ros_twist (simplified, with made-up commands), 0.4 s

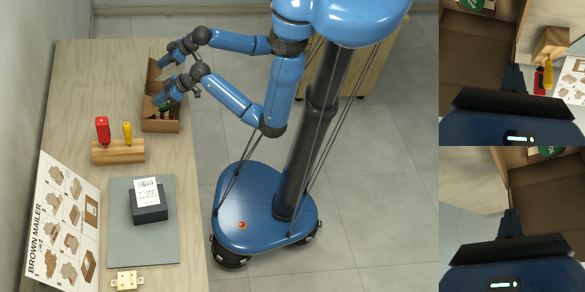R 531 -99 177, 71 9 -70, -13 99 0, 2. L 501 108 175, 71 11 -70, -15 99 1, 2. Base. Camera 184 1304 1463, 3 -62 -78, -99 -14 7

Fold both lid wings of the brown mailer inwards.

right_twist: {linear: {x: -0.065, y: 0.005, z: -0.050}, angular: {x: 0.18, y: -0.69, z: -0.32}}
right_gripper: {position: 0.000}
left_twist: {linear: {x: -0.059, y: -0.024, z: -0.051}, angular: {x: 0.02, y: -0.70, z: 0.30}}
left_gripper: {position: 0.000}
cmd_vel: {linear: {x: 0.000, y: 0.000}, angular: {z: 0.000}}
